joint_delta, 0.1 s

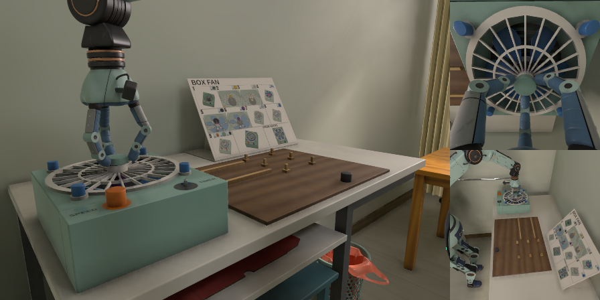R joints -32 50 69 -4 57 -25, 524 335 129, 0 -1 -100, 51 86 -1, 39, tips 0 -27 147, 24 14 147, -24 14 146. Torso joints 305. Base. Camera -21 526 255, 76 -62 -22, -63 -77 -2

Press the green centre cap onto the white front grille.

R500500500500500500483t500504500i496497500m504498500 B500500500
